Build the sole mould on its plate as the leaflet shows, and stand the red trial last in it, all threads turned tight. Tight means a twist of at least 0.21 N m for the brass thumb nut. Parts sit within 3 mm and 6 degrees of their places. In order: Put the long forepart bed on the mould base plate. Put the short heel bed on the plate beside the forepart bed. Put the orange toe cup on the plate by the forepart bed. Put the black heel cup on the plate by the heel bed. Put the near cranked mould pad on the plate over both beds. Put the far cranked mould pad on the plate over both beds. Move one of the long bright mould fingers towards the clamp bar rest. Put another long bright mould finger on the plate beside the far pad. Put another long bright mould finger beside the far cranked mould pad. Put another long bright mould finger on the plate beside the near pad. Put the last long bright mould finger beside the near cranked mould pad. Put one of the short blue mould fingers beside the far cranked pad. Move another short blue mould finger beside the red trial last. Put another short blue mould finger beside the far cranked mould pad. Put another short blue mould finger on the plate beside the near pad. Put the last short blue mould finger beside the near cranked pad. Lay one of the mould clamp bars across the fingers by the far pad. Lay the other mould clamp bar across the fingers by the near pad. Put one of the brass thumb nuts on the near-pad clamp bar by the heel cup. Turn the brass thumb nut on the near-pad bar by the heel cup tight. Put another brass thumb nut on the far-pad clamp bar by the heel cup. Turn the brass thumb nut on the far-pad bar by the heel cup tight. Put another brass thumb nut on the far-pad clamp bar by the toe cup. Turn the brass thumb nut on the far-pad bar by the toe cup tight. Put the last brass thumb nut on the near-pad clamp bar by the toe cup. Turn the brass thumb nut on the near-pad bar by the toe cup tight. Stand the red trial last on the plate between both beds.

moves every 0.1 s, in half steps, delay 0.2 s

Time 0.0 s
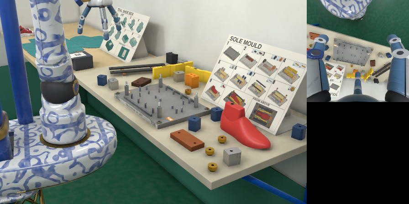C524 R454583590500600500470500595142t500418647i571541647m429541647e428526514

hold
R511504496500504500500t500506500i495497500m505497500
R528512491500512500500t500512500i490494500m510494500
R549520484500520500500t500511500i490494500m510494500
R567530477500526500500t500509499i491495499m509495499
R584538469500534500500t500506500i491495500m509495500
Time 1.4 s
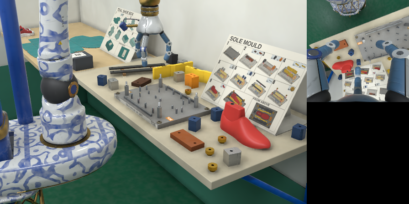C524 R502606569499600500539500592093t500444647i546527647m454527647e435526528

R555528459499526497500t500502500i505503500m495503500
R545524463499522497500
R540524463499522497500
R546536455501526498500
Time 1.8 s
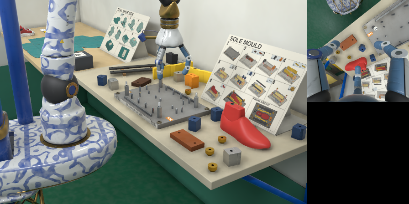C524 R515613560499600500558501582091t500446647i546526647m454526647e441527534

R557552446501532498500
R555566450499536497500
R545576459499536497500e554524541
R530570472501528498500
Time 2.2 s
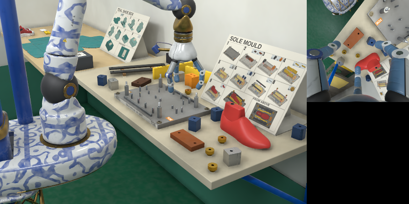C524 R526624549499600500576500566091t500446647i546527647m454527647e451530541

R515556487501516498500
R502536495499508497500
hold
R499500502500500500500
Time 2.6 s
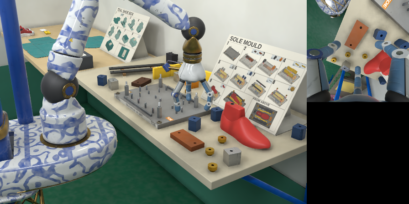C524 R530637545500600500584500553092t500446647i546527647m454527647e459534547

hold
R502500501
R500510500
R499528502
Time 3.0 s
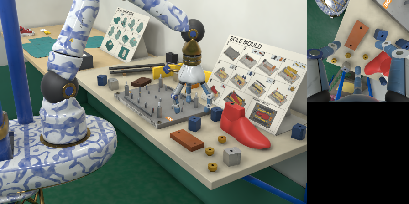C524 R530637545500600500585500553092t500446647i546527647m454527647e459534547

R499550502
R499568502
R500568500
R500554500
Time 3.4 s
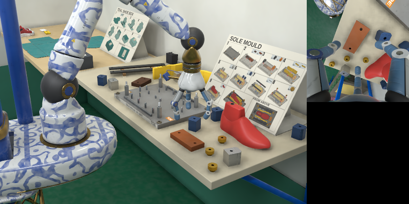C524 R530647545500600500584501554092t500446647i546527647m454527647e464537550

R500532500
R498514499
R498502499
hold
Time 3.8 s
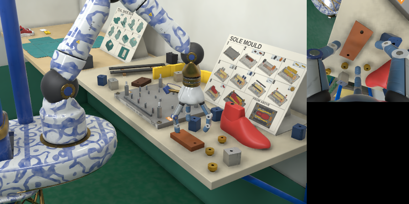C524 R530656545500600500584500554092t500446647i546527647m454527647e468540551

hold
R500510500
R500526500
R499538502501500498500
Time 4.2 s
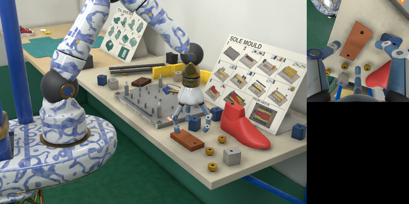C524 R530656545500600500584500553092t500446647i546527647m454527647e468540551

R497540501i499500500m501500500
R498534499t500506500i495497500m505497500
R500524500t500511500i491495500m509495500e513514510
R500514500t500504500i495497500m505497500
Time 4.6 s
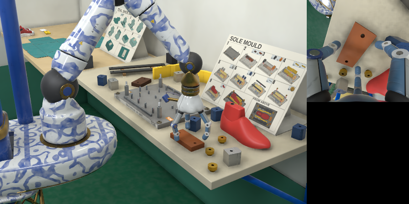C524 R529665546500600500584500554089t500447647i545526647m455526647e473544552

Rt500501500i499499500m501499500
Ri497498500m503498500
Rt500505499i494496499m506496499
Rt500510498i489493498m512493498
R500486500t500513498i486492497m514492497
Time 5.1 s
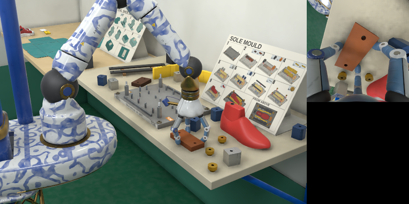C524 R530667546501600500584499554077t500452647i540523647m460523647e474545554

R499468502
R500448511t500515498i489491498m509492498
R501432522t500511498i496492499m502494499
R502432540t500508499i501494500m499495500
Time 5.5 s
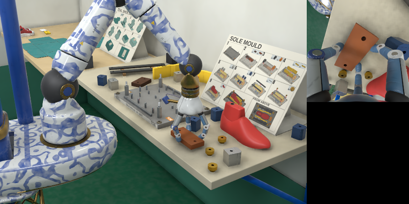C524 R529662546501600500584499554064t500455646i531521645m469521645e470542553

R504442561t500506499i503495500m496496500
R504462570499502502500t500505500i504496501m496497501
R504482565t500505500i504498501m496498501
R504494561t500504500m496499501
